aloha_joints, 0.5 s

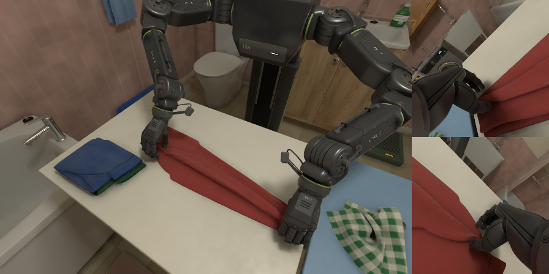R joints 100 22 -125 83 62 -44 78, 638 -96 21, 1 -1 -100, 100 5 1, 30, tips 12 17 104, 18 60 105, 3 61 105, -11 61 102, -23 63 92. L joints 72 52 -80 78 58 -51 37, 646 329 21, 1 0 -100, -100 -5 -1, 31, tips 13 -18 105, 18 -61 105, 3 -61 105, -11 -61 102, -23 -63 92. Torso joints 639. Base. Camera 923 292 540, -57 -41 -71, -57 82 -2
[1.252, 0.909, -1.396, 1.363, 1.016, -0.896, 0.648, 0.38, 0.013, -0.018, 0.105, 0.018, -0.061, 0.105, 0.003, -0.061, 0.105, -0.011, -0.061, 0.102, -0.023, -0.063, 0.092, 1.743, 0.389, -2.178, 1.441, 1.078, -0.772, 1.362, 0.38, 0.012, 0.017, 0.104, 0.018, 0.060, 0.105, 0.003, 0.061, 0.105, -0.011, 0.061, 0.102, -0.023, 0.063, 0.092, 0.639, 0.000, 0.000, 0.000]

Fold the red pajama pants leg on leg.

[1.255, 0.841, -1.392, 1.293, 1.000, -0.883, 0.651, 0.38, 0.013, -0.018, 0.105, 0.018, -0.061, 0.105, 0.003, -0.061, 0.105, -0.011, -0.061, 0.102, -0.024, -0.062, 0.092, 1.692, 0.282, -2.145, 1.269, 1.129, -0.756, 1.297, 0.38, 0.012, 0.018, 0.104, 0.017, 0.061, 0.105, 0.004, 0.061, 0.105, -0.011, 0.060, 0.103, -0.023, 0.063, 0.092, 0.639, 0.000, 0.000, 0.001]
